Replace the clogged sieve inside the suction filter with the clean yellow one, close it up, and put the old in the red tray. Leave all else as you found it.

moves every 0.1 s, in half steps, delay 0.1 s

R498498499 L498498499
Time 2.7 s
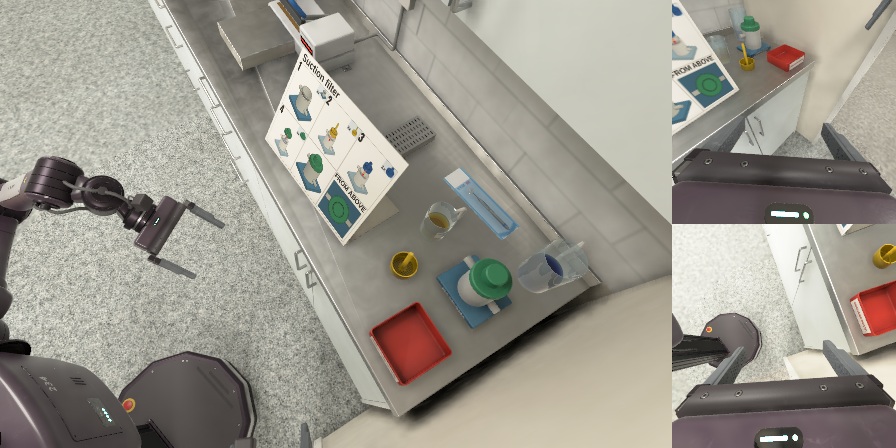C565 R477676232496590544596492526110e444638136 L438682318579554471463505407110e320683345

R498494499 L498494499
R498484499e502484501 L498486499e502486501
R496472498e502470501 L496472498e500472500
R496460498e502460501 L496458498e500460500
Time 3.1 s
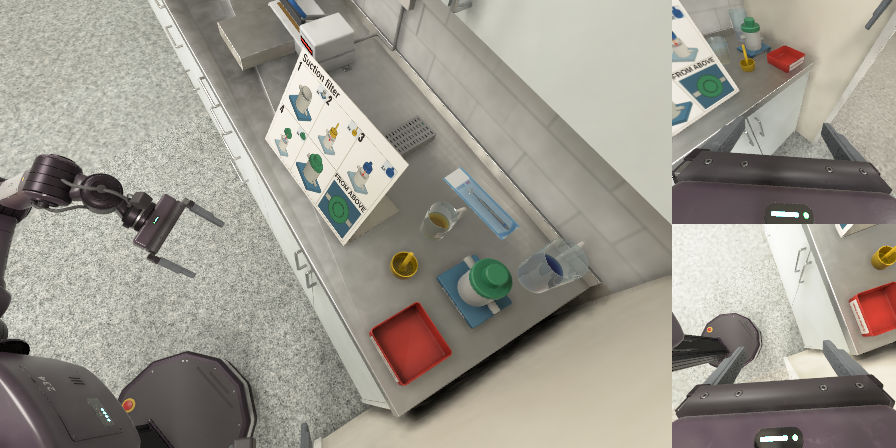C565 R477673232496590544596492526110e444637136 L438680318579554471463504407110e320682345

R496450498e500454504 L496450498e505456503
R498448499e500452504 L498450499e506458501
R498456499e501456503 L498456499e504460502
R498460499e502460501 L498460499e502460501
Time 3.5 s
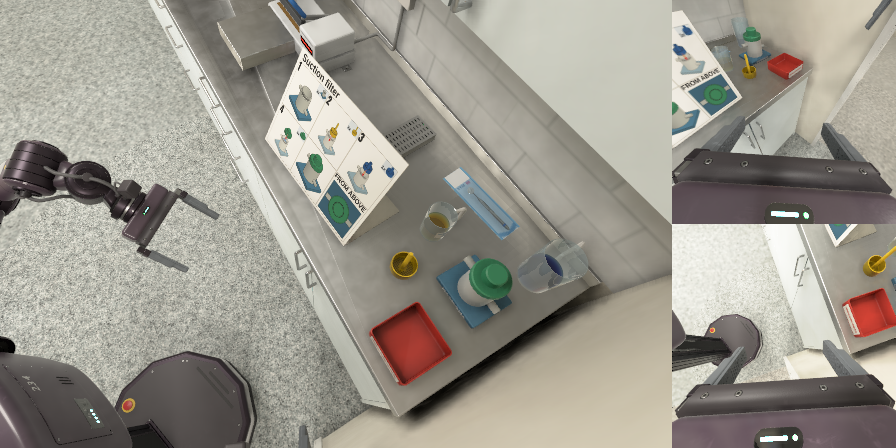C565 R477663232496590544596492526110e444627136 L438669318579554471463504407110e321673346

R498464499e502462501 L498462499e500462500
R498462499e502462501 L498462499e502464501
R499462497e502462501 L498460499e502464501
R499462497e504462502 L498460499e502464501
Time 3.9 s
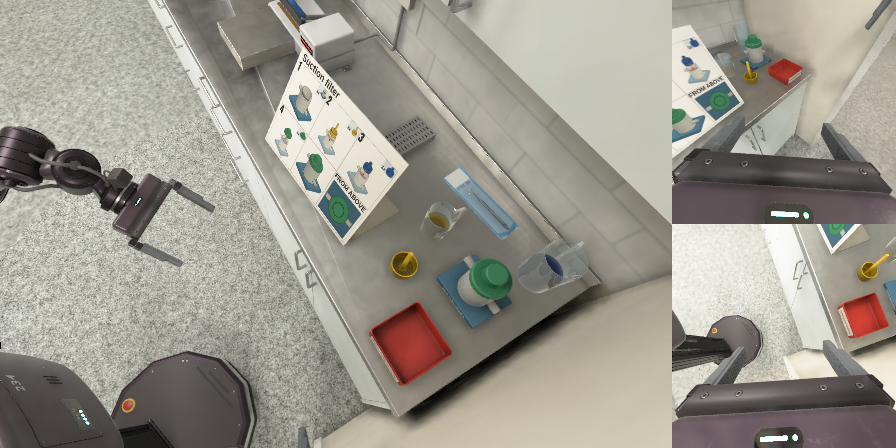C565 R477655232496590544596492526110e444619137 L438661318579554471463505407110e321664346

R498464499e504462502 L498464499e500464500
R496464498e504462502 L496464498e500464500
R496462498e502460501 L496462498e500464500
R496464498e504462500 L498464499e500464500
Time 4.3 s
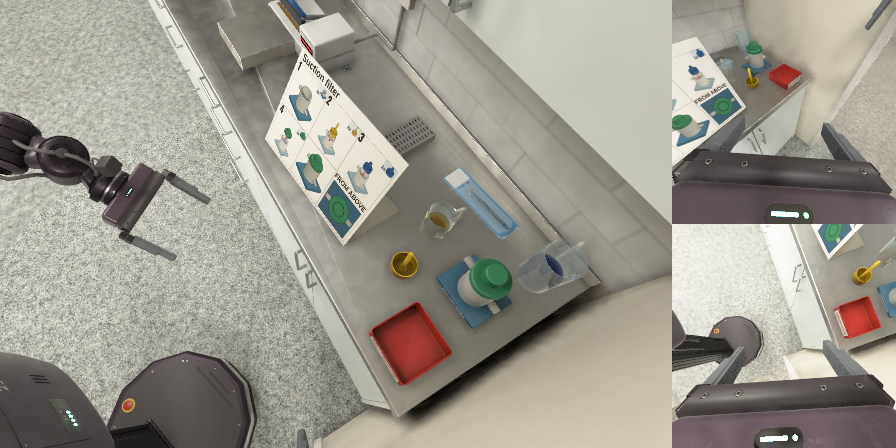C565 R477647232496590544596492526110e444611136 L438653318579554471463504407110e321656346

R498474499e507468499 L498474499e496468498
R498488499e504482500 L498488499e496482498
hold
hold
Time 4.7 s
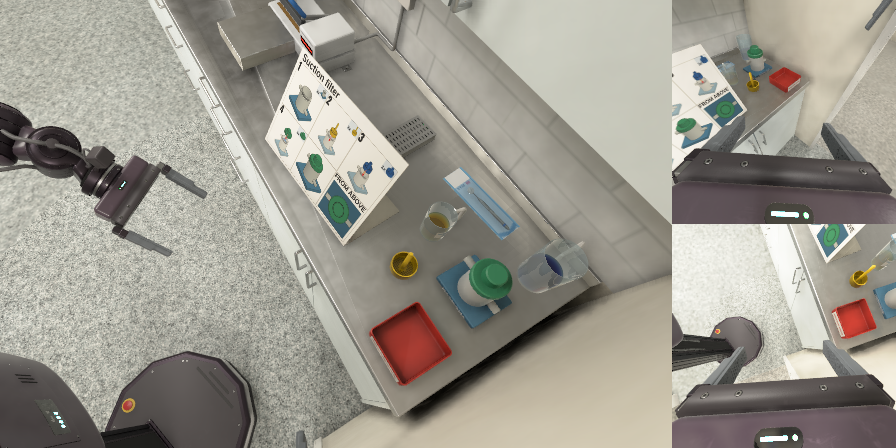C565 R477643232496590544596492526110e444604136 L438649318579554471463504407110e320649345

hold
hold
hold
B503501500
B508504500
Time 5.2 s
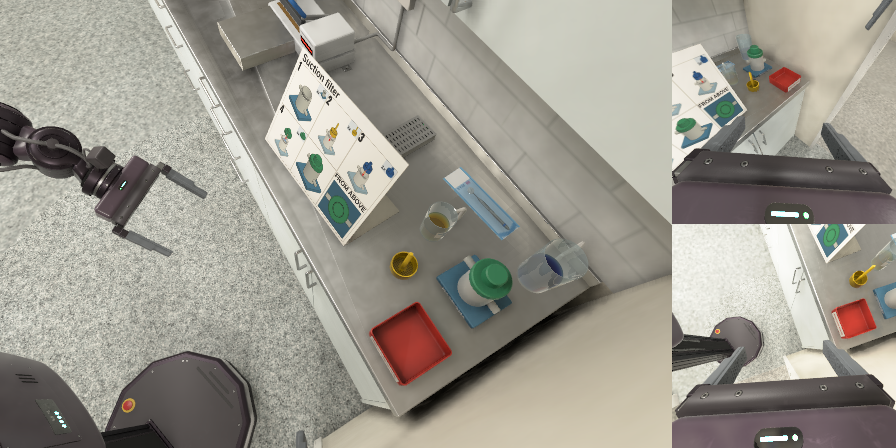C565 R477643232496590544596492526110e444605136 L438649318579554471463505407110e320650345

B515507500
B522510501
L497500505 B528513501
B534516501
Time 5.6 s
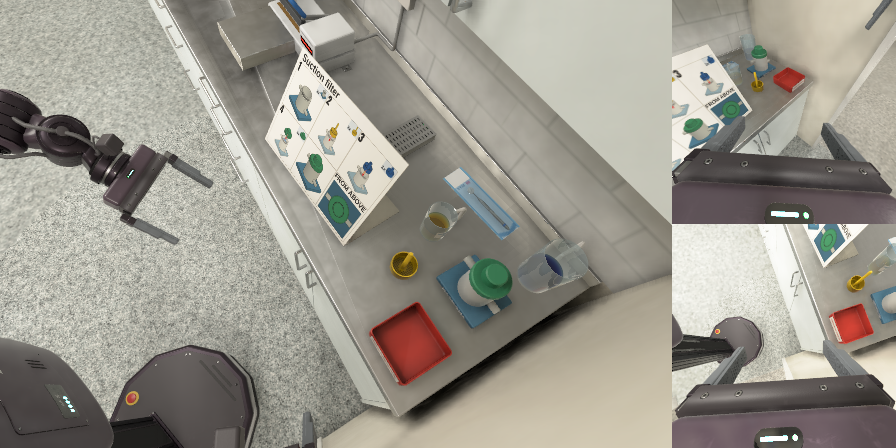C565 R480642240496590544596492526110e447604143 L441648325579554472464505407110e322650352

B539519500
B544521500
B547522501
B550523501
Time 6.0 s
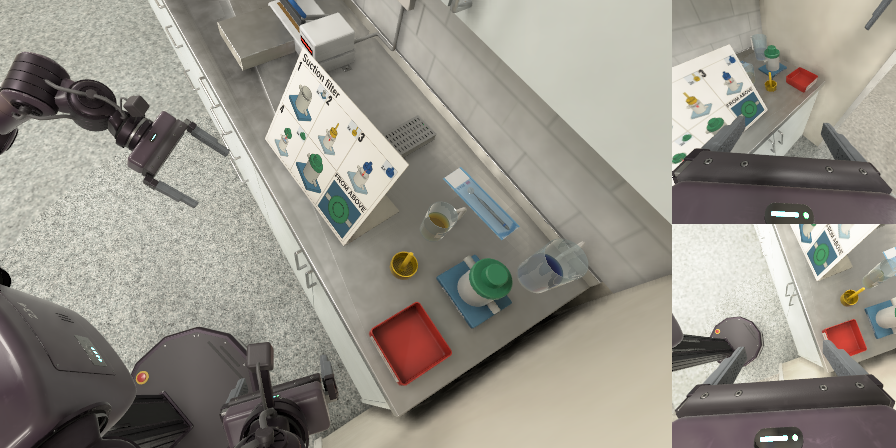C565 R486643259496590544596492526110e452604160 L446648345579554472464505407110e327650369

B553525501
B555526501
B556526501
B555526501
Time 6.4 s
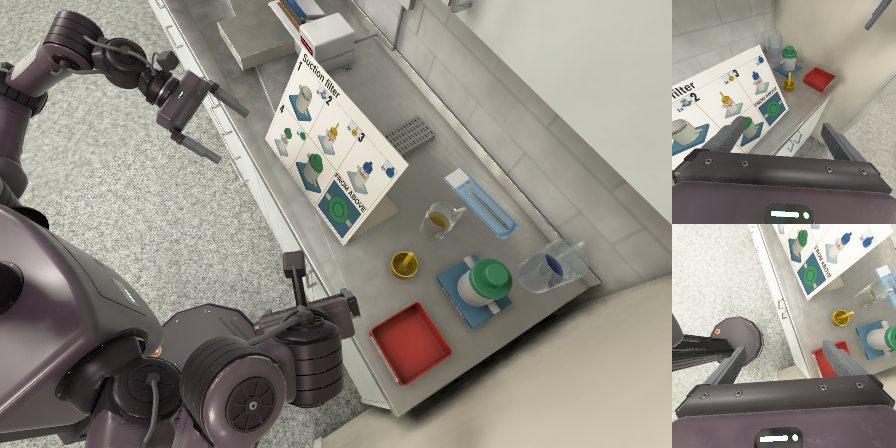C565 R493643284495590544596492527110e460604185 L453649370579554472464504407110e334650394

B554525501
B552524501
B550523501
R497498496 B546522501
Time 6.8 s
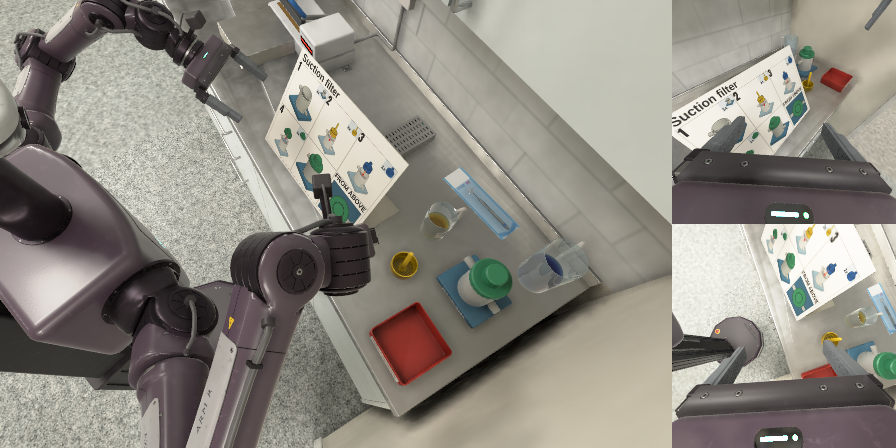C565 R501643310495590544596492527110e467605210 L461649395580554472464504407110e341649419

B542520501
B537518501
B532515500
B526512500
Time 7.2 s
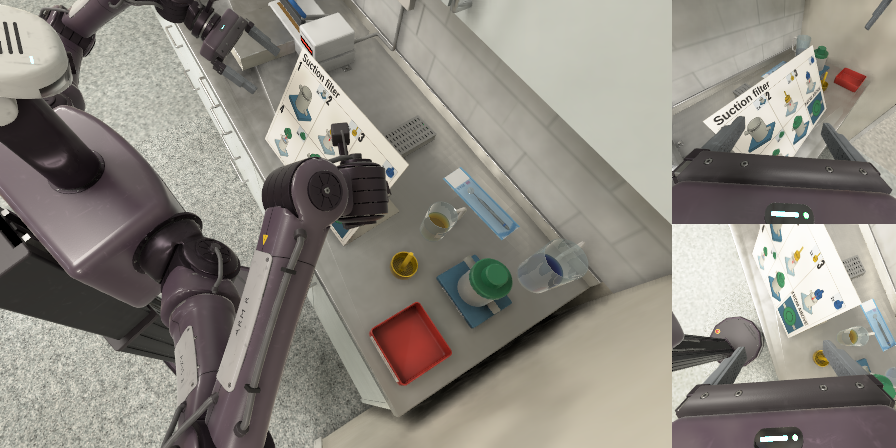C565 R506642329495590544596492527110e473605230 L466649414580554472464504407110e347649438

B520509500
B513506501
hold
hold
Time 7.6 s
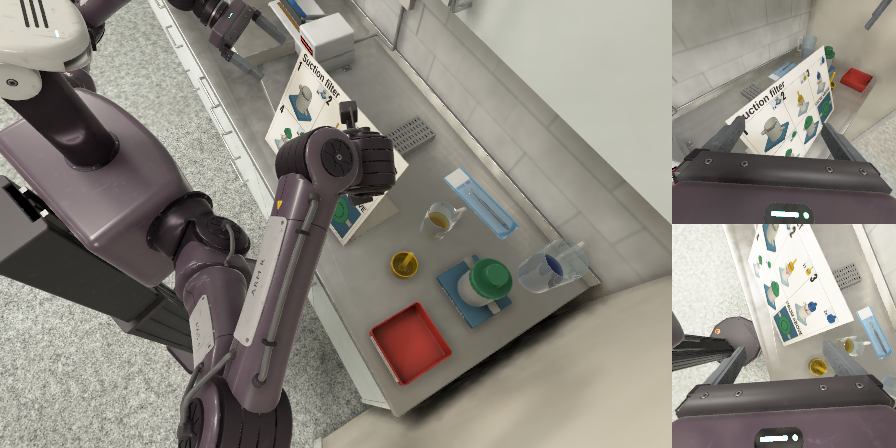C565 R509642338495590544596492527110e476605240 L468649423580554472464504407110e350649448

hold
hold
hold
hold
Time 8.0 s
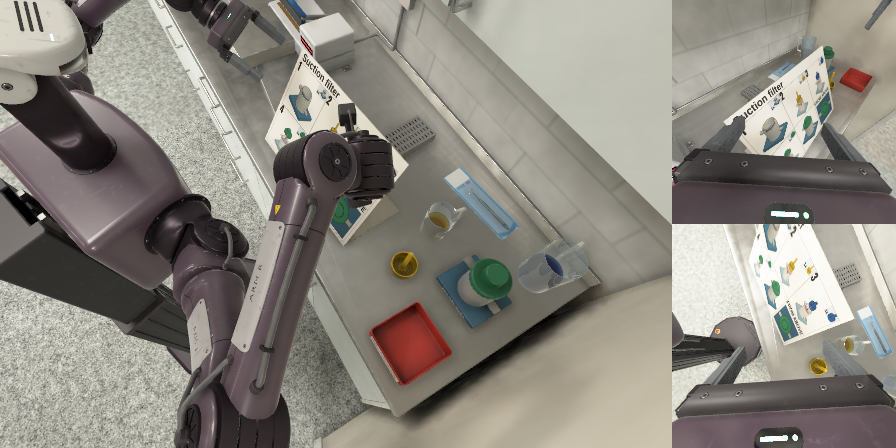C565 R508642336495590544596492527110e476605240 L468648421580554472465505407110e349649448

L499500502
hold
hold
E496501
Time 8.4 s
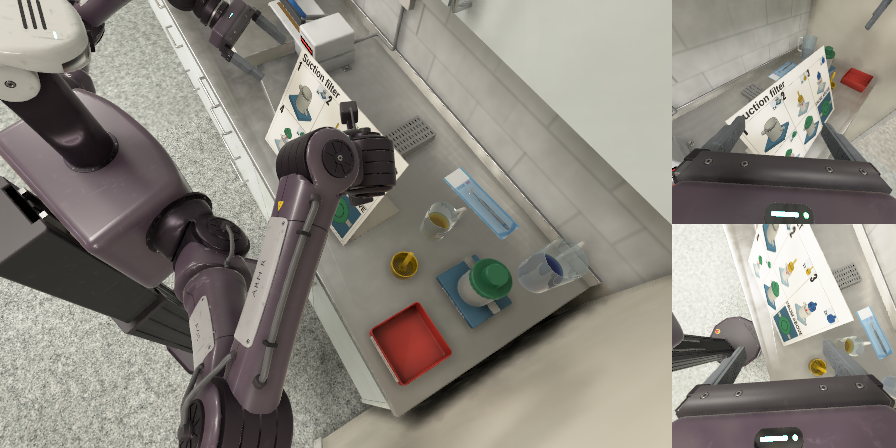C565 R509642337495590544596492527110e477604240 L468649422580554472465504407110e350650448

E477507
E446516
E413525
E391531
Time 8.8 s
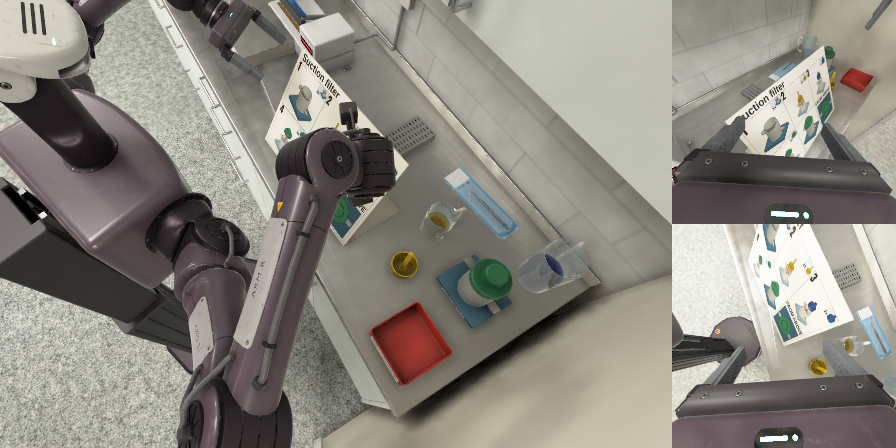C565 R509642337495590544596492527110e477604240 L468649422580554472465504407110e350650448

E386533
E399529
E430520
hold
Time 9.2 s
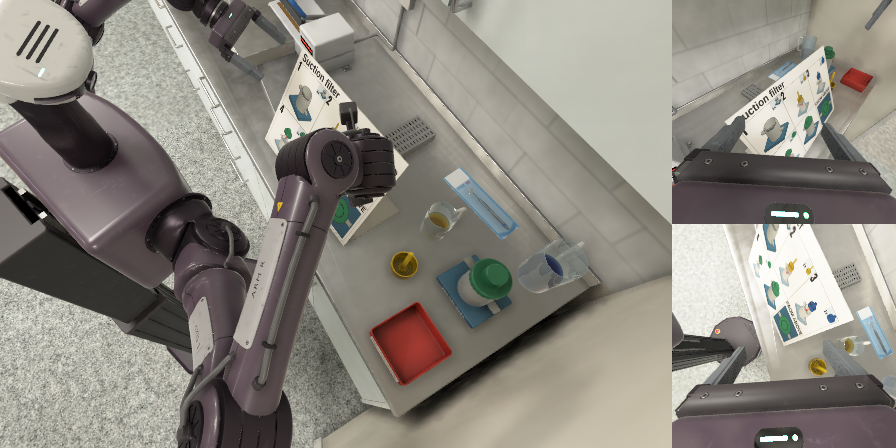C565 R509642337495590544596492527110e477604240 L468648422580554472465505407110e350650448

hold
hold
hold
hold
hold
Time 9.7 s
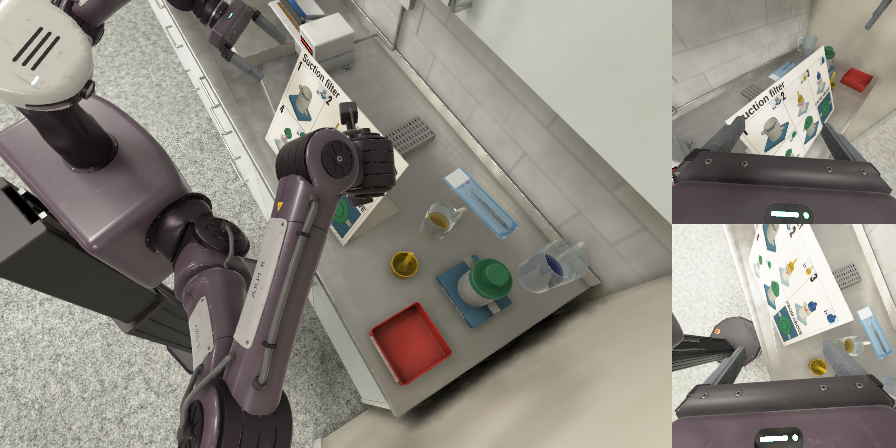C565 R509642337495590544596492527110e477604240 L468649422580554472465504407110e350650448

R500500498500502500460
R507504496500508502460
R519508494499516504460
R530512489497524505500
R536516486497530507500
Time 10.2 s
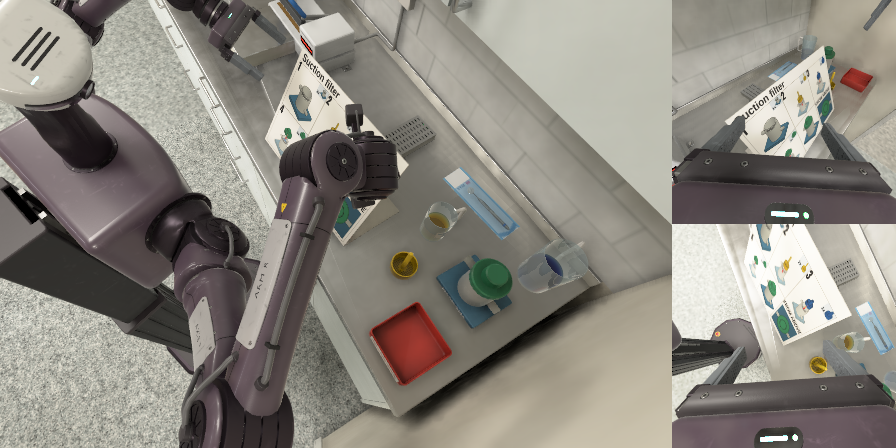C565 R511643336496590544598494521110e477605241 L468649422580554472465505407110e350650448

R538518487497534507466
R540518487497536507500
R540518485495536507500
R540518485495534507500
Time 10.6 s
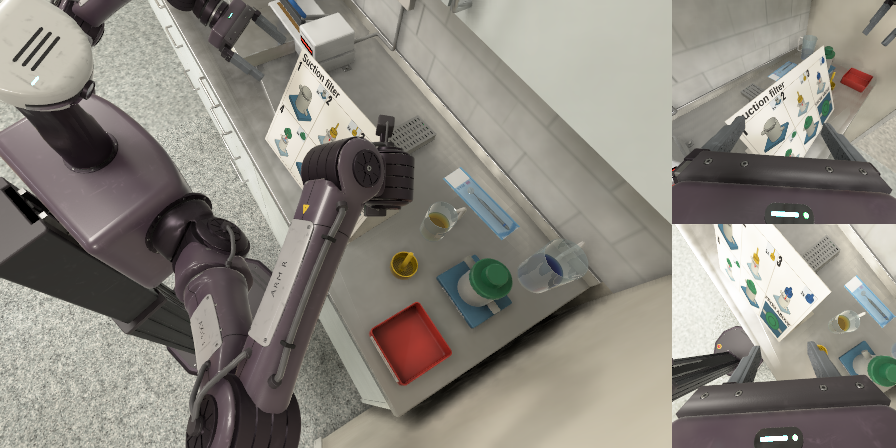C565 R520647334502591542600499497066e479604241 L468649422580554472465504407110e350650448

R542518485497534507500
R540518485497534507500
R540518485497536507500e505484513
R540518485497536507500e500476516
